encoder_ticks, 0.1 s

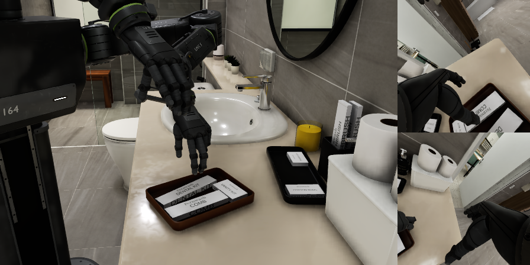R joints 134 14 -113 100 -87 68 -95, 506 22 1088, 0 0 -100, 100 0 0, 81, tips 13 -10 103, 18 89 104, 3 90 105, -11 90 102, -24 88 86. L joints 104 55 -110 130 56 -59 66, 460 136 919, 0 0 -100, -93 36 0, 70, tips 12 2 105, 20 -81 106, 6 -81 105, -8 -34 55, -18 -33 50. Torso joints 658. Camera 877 -356 1249, -57 73 -38, 78 62 1
3572,2204,759,3189,1059,2818,962,81,13,-10,103,18,89,104,3,90,105,-11,90,102,-24,88,86,3231,2678,792,3532,2686,1380,2798,70,12,2,105,20,-81,106,6,-81,105,-8,-34,55,-18,-33,50,658

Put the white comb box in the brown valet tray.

3572,2204,759,3189,1059,2818,962,81,13,-10,103,18,89,104,3,90,105,-11,90,102,-24,88,86,3250,2679,803,3534,2719,1369,2785,70,13,2,105,20,-80,105,6,-80,105,-8,-34,56,-17,-33,50,658
